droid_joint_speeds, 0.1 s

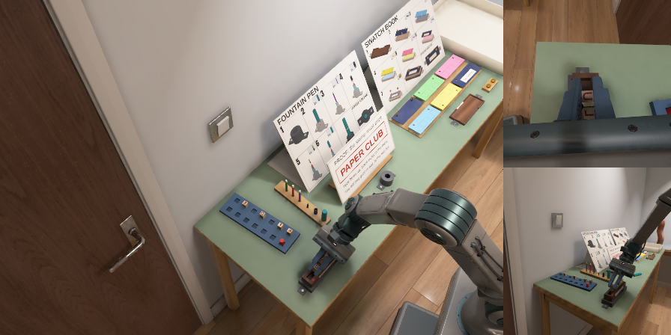R joints -16 32 -29 123 84 60 24, 536 87 78, 29 67 -69, 96 -23 17, 13. Torso joints 454. Base. Camera 350 627 1389, 33 -48 -81, -88 -47 -7

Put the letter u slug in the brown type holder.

[0.00, 0.00, 0.01, 0.05, 0.04, -0.01, -0.06, 1.00, 0.000, 0.000, 0.000, 0.00]
